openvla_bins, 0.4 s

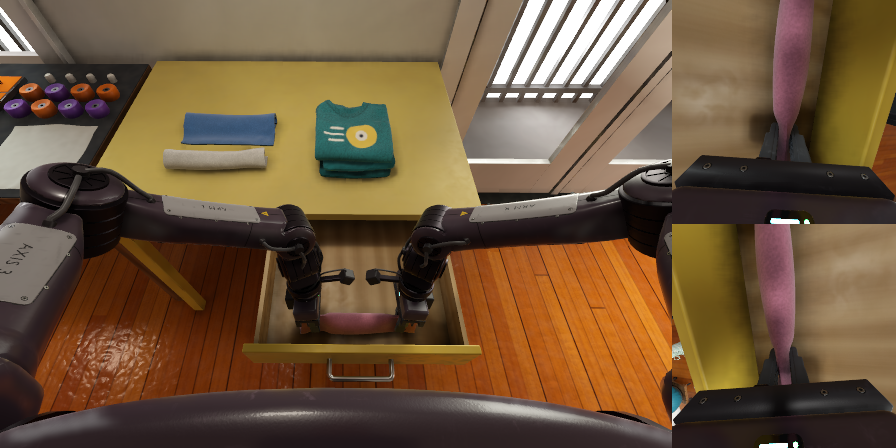R 144 225 732, -10 76 64, 0 -65 76, 14. L -48 225 732, 11 76 65, 0 65 -76, 14. Base. Head 0 56. Camera 1420, 0 -55 -83

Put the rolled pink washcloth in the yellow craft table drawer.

129 128 128 131 129 129 72 128 128 128 129 128 128 85 128 128 128 128 128
